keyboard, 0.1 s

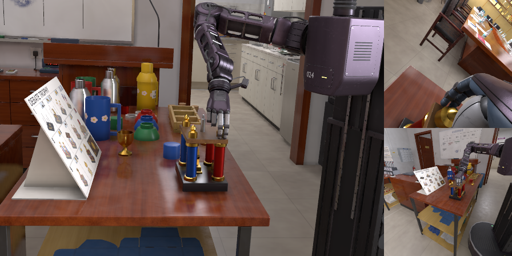R 100 317 1272, 0 100 1, -2 1 -100, 30, tips 12 18 104, 20 60 105, 5 61 106, -8 34 52, -18 33 47. Base. Camera 1245, 1 23 97, 100 -5 0

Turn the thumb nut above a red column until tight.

> a3 s1 q4
